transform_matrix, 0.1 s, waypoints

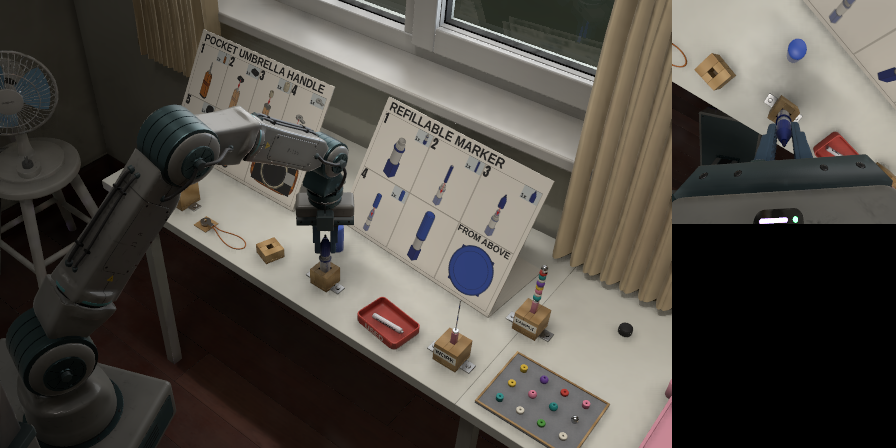R 537 -295 812, -1 0 -100, 31 -95 0, 20. Camera -590 -659 1887, 73 22 -65, 29 -96 0
matrix: 0.951 0.310 -0.007 0.537 0.310 -0.951 -0.004 -0.295 -0.008 0.002 -1.000 0.812; gripper: 0.020

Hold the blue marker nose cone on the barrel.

matrix: 0.897 -0.442 0.000 0.539 -0.442 -0.897 -0.009 -0.295 0.004 0.008 -1.000 0.813; gripper: 0.014
